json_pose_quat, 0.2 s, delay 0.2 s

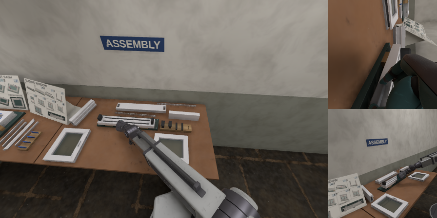R 561 520 54, 69 1 -72, 2 100 3, 18, tips 16 20 122, 16 73 123, 7 32 69, -8 29 64, -17 31 56. Base. Head 5 48. Camera 31 179 873, 67 6 -74, 9 -100 0
{"arm": {"position": [0.561, 0.520, 0.054], "rotation": [0.372, 0.013, 0.928, 0.012], "gripper": 0.018, "thumb": [0.016, 0.020, 0.122], "index": [0.016, 0.073, 0.123], "middle": [0.007, 0.032, 0.069], "ring": [-0.008, 0.029, 0.064], "little": [-0.017, 0.031, 0.056]}, "base": [0.000, 0.000, 0.000], "head": [0.085, 0.838]}

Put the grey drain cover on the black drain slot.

{"arm": {"position": [0.563, 0.521, 0.054], "rotation": [0.373, 0.013, 0.928, 0.012], "thumb": [0.015, 0.019, 0.122], "index": [0.016, 0.074, 0.123], "middle": [0.007, 0.032, 0.070], "ring": [-0.008, 0.029, 0.065], "little": [-0.016, 0.031, 0.057]}}
